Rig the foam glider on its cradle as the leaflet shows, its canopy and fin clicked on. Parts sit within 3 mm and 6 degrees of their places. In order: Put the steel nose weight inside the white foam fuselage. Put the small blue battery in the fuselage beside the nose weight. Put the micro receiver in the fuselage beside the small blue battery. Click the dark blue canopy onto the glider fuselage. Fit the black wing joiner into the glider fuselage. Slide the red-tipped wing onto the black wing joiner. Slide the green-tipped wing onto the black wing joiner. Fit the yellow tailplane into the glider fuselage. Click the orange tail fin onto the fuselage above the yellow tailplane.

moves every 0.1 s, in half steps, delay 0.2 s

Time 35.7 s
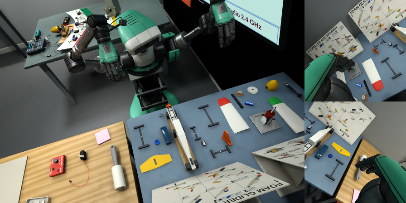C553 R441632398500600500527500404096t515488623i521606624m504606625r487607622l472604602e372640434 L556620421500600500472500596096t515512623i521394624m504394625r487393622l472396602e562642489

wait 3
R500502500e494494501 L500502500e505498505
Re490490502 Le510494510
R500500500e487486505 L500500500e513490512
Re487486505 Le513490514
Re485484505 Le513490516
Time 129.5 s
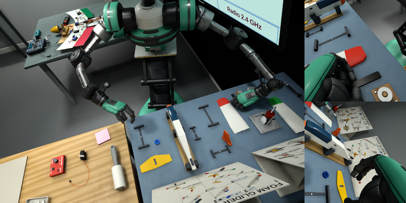C553 R444675356524588459592466481045t515517624i524577625m506577625r490540566l479539559e372649451 L595717399491595530596500529003t518468606i518442608m506457574r490460566l479461560e596654464

R513502501500502498500 L500490500500498502500t500499500m500500499r500500499l500500499
R535506503499504496500 L498468498500494502500i500500499m500500498r500500498l500500498
R565514507498510492500 L485446489500484500500i500502499m500500497r500500497
R590520512497518484500e513516495 L462434475500470500500l500500498e525472532
R601524514496526478500e516522497 L442442465500460500500m500500498r500499498
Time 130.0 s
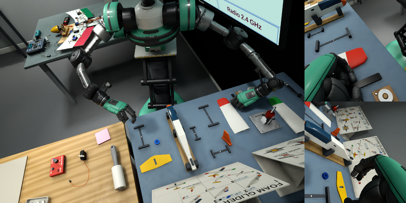C553 R448676356524588459591465479045t515517624i524577625m506577625r490540566l479539559e373651450 L594713399489595529595501531003t518467606i518442608m506457573r490460565l479461558e598653466

R597522515493530475500e523536501 L435458462500456500500t500499499
R595520515489530476500e543570512 L435476460500456502500
R597522517487528476500e573606526 L432482459500452502500
R599526514487528478500 L430486457502446500500
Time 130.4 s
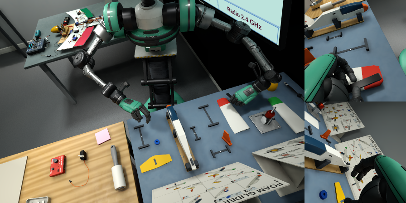C553 R467681358528582451580452465045t515517624i524577625m506577625r490540566l479539559e378658450 L583703392483595526583500555003t518467606i518443608m506457570r490459562l478461557e601649472

R582530510490522484500 L428486456502442500500
R558532506496514491500 L426486456500442500500
R529522502 L426486456500440500500
R511510502 L426486456500440500500
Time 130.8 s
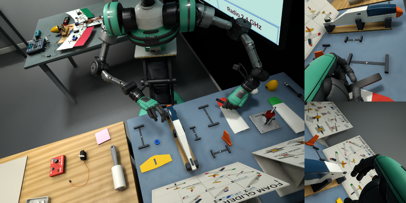C553 R485685360530574440567439458045t515517624i524577625m506577625r490540566l479539559e396678457 L568700383475595519558499581003t518467606i518442608m506457570r490459562l478461557e603647475

L424486457500440500500
L421486455498442500500
L419484451498442500500
L414484448500442500500
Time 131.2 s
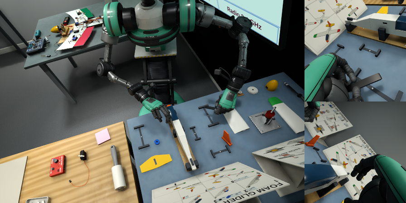C553 R488687361530574440566438457045t515517624i524577625m506577625r490540566l479539559e398679457 L553697374469595508521499598003t518467606i518442608m506457570r490459562l478461557e602647472

L411486447500446500500
L411492447500452500500
L426504458498466500500
L447516470498482498500
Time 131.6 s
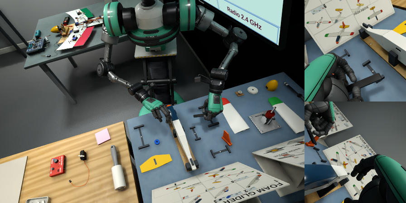C553 R488687361530574440566439457045t515517624i524577625m506577625r490540566l479539559e398679457 L536694364468595496484499599003t518467606i518442608m506457570r490459562l478461557e590661460

L472518485500492498500
hold
L500502500
hold
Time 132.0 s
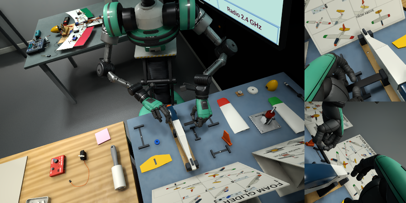C553 R488688361530574440566439457045t515517624i524577625m506577625r490540566l479539559e398679457 L526697358469595492472499596003t518467606i518442608m506457570r490459562l478461557e583666455

hold
L491496498
L485492497
L487492497
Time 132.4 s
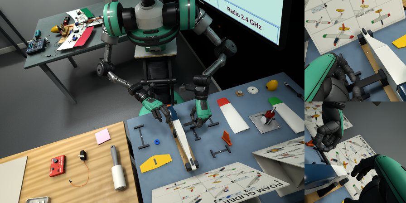C553 R488687361530574440566439457045t515517624i524577625m506577625r490540566l479539559e398679457 L526697358469595492472499596003t518467606i518442608m506457570r490459562l478461557e582666455

hold
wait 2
L498500500
L496498499
L491498498
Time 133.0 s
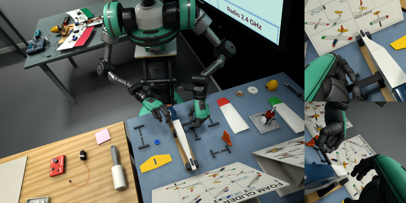C553 R488687361530574440566439457045t515517624i524577625m506577625r490540566l479539559e398679457 L524696358469595492472499596003t518467606i518442608m506457570r490459562l478461557e581667454

L489498498
L487500499
L489500498
L493500497
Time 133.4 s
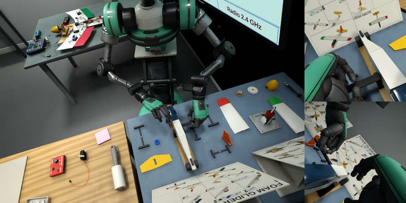C553 R488687361530574440566439457045t515517624i524577625m506577625r490540566l479539559e398679457 L522696357469595492472500596003t518467606i518442608m506457570r490459562l478461557e580667453

hold
hold
L500498502
hold
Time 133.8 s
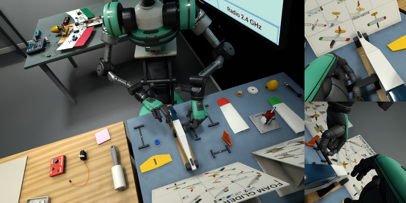C553 R488687361530574440566439457045t515517624i524577625m506577625r490540566l479539559e398679457 L521696357469595492472499596003t518467606i518442608m506457570r490459562l478461557e579668452

L494500499
L480502494498500502500
L470502492497500505500
L465500491497500505500
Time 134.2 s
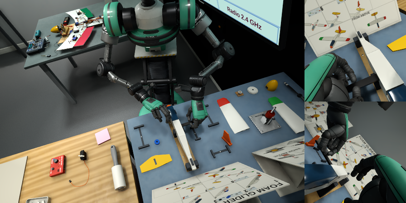C553 R488687361530574440566439457045t515517624i524577625m506577625r490540566l479539559e398679457 L520696357469595492472499596003t518467606i518442608m506457570r490459562l478461557e578668452

L474500493
hold
hold
hold
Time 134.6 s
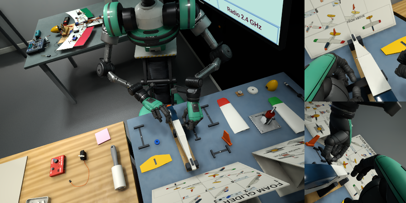C553 R488688361530574440566439457045t515517624i524577625m506577625r490540566l479539559e398679457 L515696355467594490472500596003t518467606i518442608m506457570r490459562l478461557e575670450

Li500501500
Lt499500500i500501500
Lt500501500i500499500
Lt500502500i500498500
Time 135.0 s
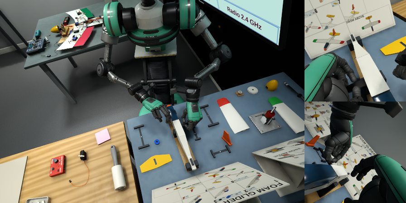C553 R488687361530574440566439457045t515517624i524577625m506577625r490540566l479539559e398679457 L515696355467594490472500596003t518467606i518442608m506457570r490459562l478461557e575670450

Lt500503500i499497500
Lt500506500i499492499m500500502r500500502l500500501
Lt500504500l500500502
Lt500502500m500500502r500500502
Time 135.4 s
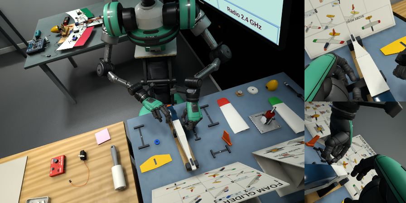C553 R488687361530574440566439457045t515517624i524577625m506577625r490540566l479539559e398679457 L515696355467594490472500596008t518471606i518439608m506457571r490459563l478461557e575670450

Li500498500m500500502r500500502
Lm500500502l501500501
L509500502r500501501
L528500508
L552500516
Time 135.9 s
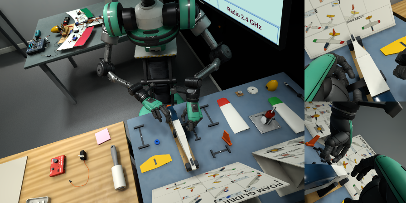C553 R488688361530574440566439457045t515517624i524577625m506577625r490540566l479539559e398679457 L515696355467594490472500596013t518473606i518433607m506457574r490459566l479461559e575669450

L570500520
L571502526
L560508533
L531512532
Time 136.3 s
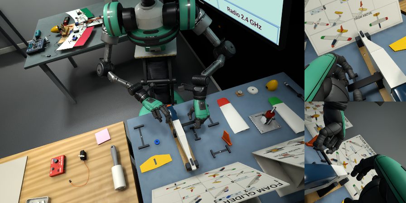C553 R488687361530574440566438457045t515517624i524577625m506577625r490540566l479539559e398679457 L527696359467594490472501596013t518473606i518433607m506457574r490460566l479461559e584667457

L495512524
L470508512
L464504501
L468500492
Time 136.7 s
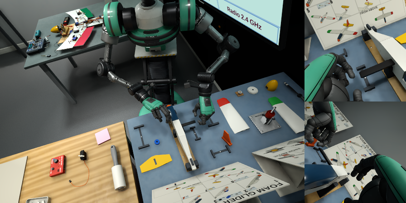C553 R488687361530574440566439457045t515517624i524577625m506577625r490540566l479539559e398679457 L529699364467594490472500596013t518473606i518433607m506457574r490460566l479461559e587666462

L469500490
L467500490
L468500492
L474500493
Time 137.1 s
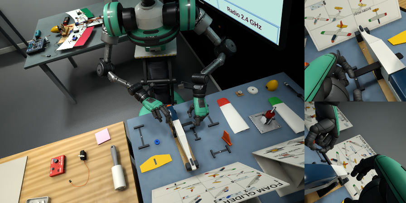C553 R488687361530574440566439457045t515517624i524577625m506577625r490540566l479539559e398679457 L522699362467594490472500596013t518473606i518433607m506457574r490460566l479461559e582669458

L487498497
hold
hold
hold
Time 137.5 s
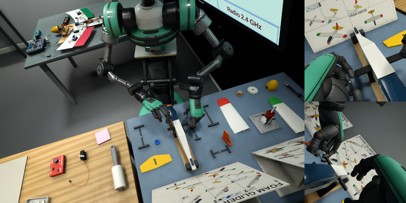C553 R488688361530574440566439457045t515517624i524577625m506577625r490540566l479539559e398679457 L519699361467594490472500596013t518473606i518433607m506457574r490460566l479461559e580670456

R478492494500504502500 L522494506500506498500
R453486489503510504500 L543488512501512496500
R423484485509520504500 L562486514504524489500
R409484486515532505500 L564490515507536484500
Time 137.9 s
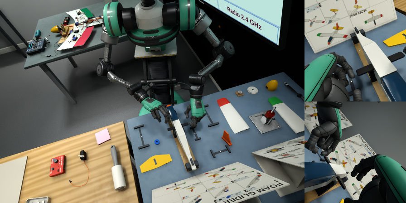C553 R484686359527575440565440454045t515517624i524577625m506577625r490540566l479539559e396679458 L523698362468594491476501597013t518473606i518433607m506457574r490460566l479461559e583668458

R401488486522542506500 L568492514508546480500
R401490486526548507500 L564494513508550478500
R405494485529552504500 L560496512503550475500
R409492486529552502500 L554498513501550475500
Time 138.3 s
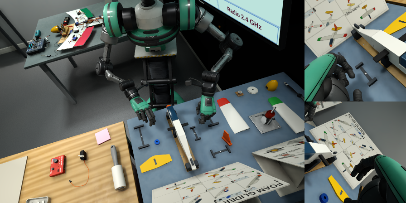C553 R464684357510583445552449432044t515517624i524577625m506577625r490540566l479539559e395680462 L536696366480598504504497600013t518473606i518433607m506457574r490460566l479461559e592658460

R416494487529552500500 L552500514501550475500
R416492487528552498500 L552500514499552476500
R417494484527552494500 L550500514495552475500
R415494485527550492500 L550498514493552475500
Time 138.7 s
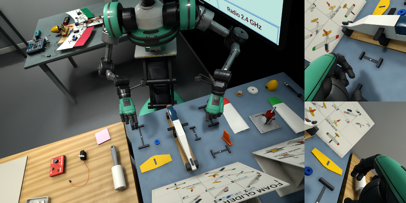C553 R446683355493592462523465409044t515517624i524577625m506577625r490540566l479539559e399681459 L548696368499600507537493593013t518473606i518433607m506457574r490460566l479461559e596652462

R413494485527550490500 L550500514491550477500
R409494486524552489500 L550500516489550478500
R403494483524552487500 L553500518487550478500
R396494483521550485500 L555500519485552479500
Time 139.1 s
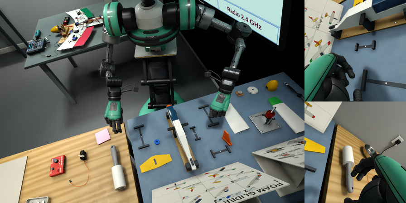C553 R428682353491598482488481403044t515517624i524577625m506577625r490540566l479539559e402678453 L559696371517599498565490575013t518473606i518433607m506457574r490460566l479461559e600646465

R395494485520544486500e488470470 L561502518484552481500
R399496486516536487500 L565504519482550483500
R416494489509524492500 L568506521483546485500
R437496493503514495500 L568508521483542489500
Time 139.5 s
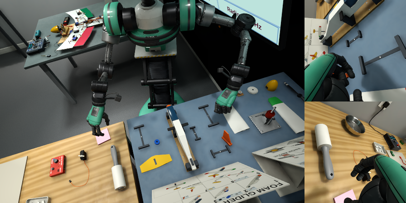C553 R408681351498600498457497410044t515517624i524577625m506577625r490540566l479539559e401673447 L571696374526594480586487549013t518473606i518433607m506457574r490460566l479461559e605637472

R519498504498496502500 L500498502500500500500
hold
L500502500
hold
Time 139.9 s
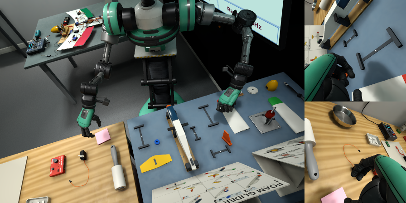C553 R406681350499600499455498411045t515517624i524577625m506577625r490540566l479539559e401672447 L572696374526594478587487547013t518473606i518433607m506457574r490460566l479461559e605636473

hold
hold
Le497518505
Le491540508
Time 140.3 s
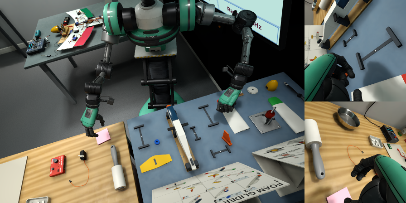C553 R406681350499600499455498411045t515517624i524577625m506577625r490540566l479539559e401672447 L572697374526594478587487547013t518473606i518433607m506457574r490460566l479461559e605636472

Le486558509
Le479566508
Le473572506
L500498500e466574503
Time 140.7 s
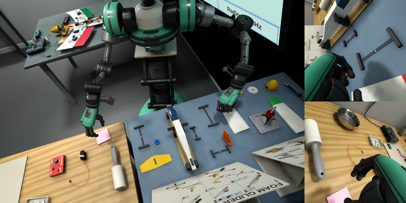C553 R406681350499600499455498411045t515517624i524577625m506577625r490540566l479539559e401672447 L572697374526594478587487547013t518473606i518433607m506457574r490460566l479461559e603646474

L500498500500500500500e459576500
L500498500e454576495
L500500500e447574492
Le455556491
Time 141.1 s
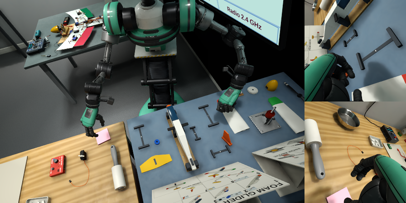C553 R406681350499600499455498411045t515517624i524577625m506577625r490540566l479539559e401672447 L572697374525594478587487547013t518473606i518433607m506457574r490460566l479461559e595661474

hold
hold
hold
R486498501502502498500 L517504505498506498500
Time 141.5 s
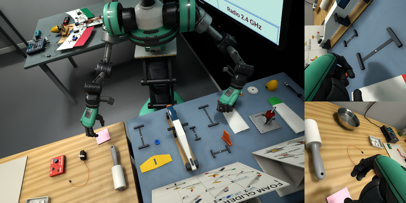C553 R406681350499600499455498411045t515517624i524577625m506577625r490540566l479539559e401672447 L572697374526594478587487547013t518473606i518433607m506457574r490460566l479461559e589668473

R473498497502504498500 L535508509495512495500
R467498497502506498500 L542510514490522492500
R471498498 L537510513488528490500
R482498500502504500500 L537510513490524492500
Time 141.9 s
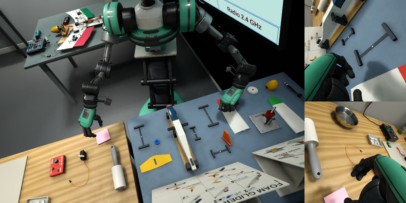C553 R402681350500600499453500412045t515517624i524577625m506577625r490540566l479539559e400671447 L577698375527593473590486540013t518473606i518433607m506457574r490460566l479461559e590668476

L537508511495516495500
R500500500500500500500 L526506507
hold
hold
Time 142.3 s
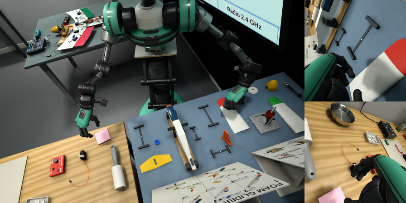C553 R399681350500600500452500413045t515517624i524577625m506577625r490540566l479539559e399671446 L584700377526590465594484530013t518473606i518433607m506457574r490460566l479461559e592666479

hold
hold
hold
hold
L498498500
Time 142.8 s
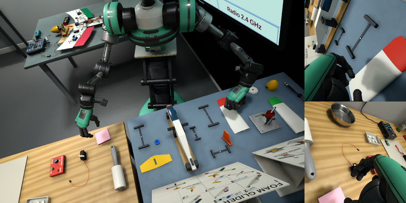C553 R399681350500600500452500412045t515517624i524577625m506577625r490540566l479539559e399671446 L584700377526590465594484530013t518473606i518433607m506457574r490460566l479461559e592666479

hold
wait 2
L500500500t503498501i499497502m500500501
Lt525485503i499479509m499501515r500500505l500500501
Lt543467495i500453507m497472545r498491535l500500514
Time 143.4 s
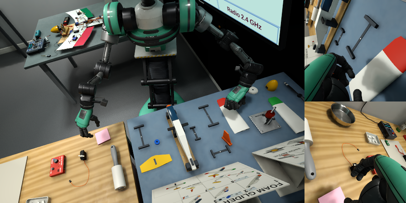C553 R399681350500600500452500412045t515517624i524577625m506577625r490540566l479539559e399671446 L584700377526590465594484530013t518473607i517433608m506457574r490460566l479461559e592666479

Lt543451482i506438493m497419544r494449554l493479540
Lt521444469i508448481m499399513r492405530l483436537
Lt496452469i508475486m501424486r495412500l479422512
Lt490472480i505491492m501468482r499451482l488440485
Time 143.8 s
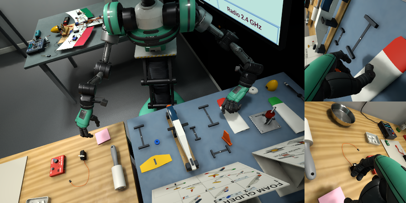C553 R399681350500600500452500412045t515517624i524577625m506577625r490540566l479539559e399671446 L584700377526590465594484530034t569425593i521368607m503384625r484411622l472439601e592666479

Lt493489491i503501500m501493494l497477485
Lt499500500i500516509m500509505r500501500l501494493
Lt501503504i498540512m500532512r501519509l502507505
Lt501504505i497550504m500551507r503542509l505527511
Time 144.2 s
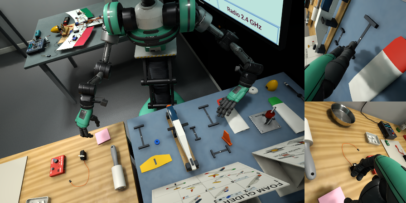C553 R399681350500600500452500412045t515517624i524577625m506577625r490540566l479539559e399671446 L584700377526590465594484530022t560397572i526365604m504355610r483363605l460380588e592666479

Lt504505504i498539495m500549497r503550500l507542506
Lm500528493r502537492l506539496
Lt503503502i500507497l503523493
Lt501502502i500502499m500504498
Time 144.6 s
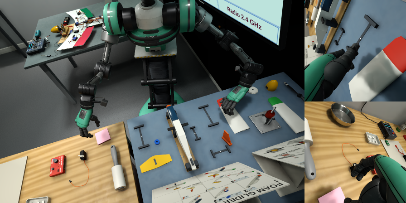C553 R399681350500600500452500412045t515517624i524577625m506577625r490540566l479539559e399671446 L584700377526590465594484530000t563402578i523417606m504412614r486416609l467422596e592666479

Ll501503499
Lt508515507
Lt506518510
Lt516527511
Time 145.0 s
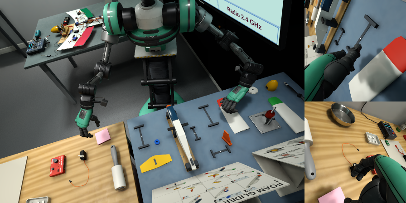C553 R399681350500600500452500412045t515517624i524577625m506577625r490540566l479539559e399671446 L584700377526590465594484530000t566407582i523419605m504416612r487421606l469431592e592666479

Lt527549509
Lt525553505
Lt513550503
Lt498546503
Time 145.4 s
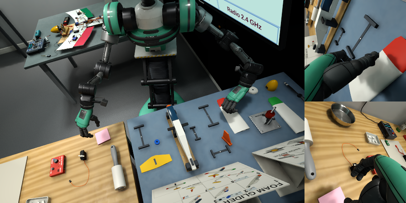C553 R399681350500600500452500412045t515517624i524577625m506577625r490540566l479539559e399671446 L584700377526590465594484530023t593456595i523419605m504416612r487421606l469432592e592666479

Lt493543500
Lt489531502
Lt483519507
Lt480509511
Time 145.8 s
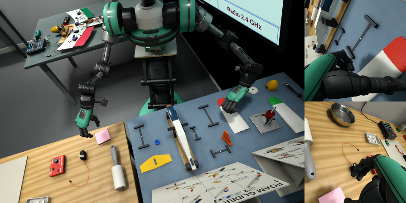C553 R399681350500600500452500412045t515517624i524577625m506577625r490540566l479539559e399671446 L584700377526590465594484530076t589509598i523419605m504416612r487421606l469432592e592666479

Lt481505510
Lt477504510
Lt474503509
Lt471502508
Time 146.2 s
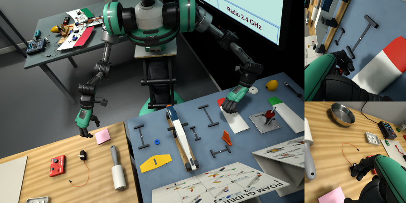C553 R399681350500600500452500412045t515517624i524577625m506577625r490540566l479539559e399671446 L584700377526590465594484530086t564519611i523419605m504416612r487421606l468432591e592666479

Lt471500506
Lt471499504
Lt480498502
hold
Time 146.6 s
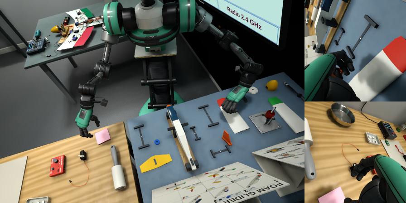C553 R399681350500600500452500412045t515517624i524577625m506577625r490540566l479539559e399671446 L584700377526590465594484530087t526520620i523419605m504416612r487421606l469432592e592666479

hold
hold
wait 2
L489518488
L479540478498498500500
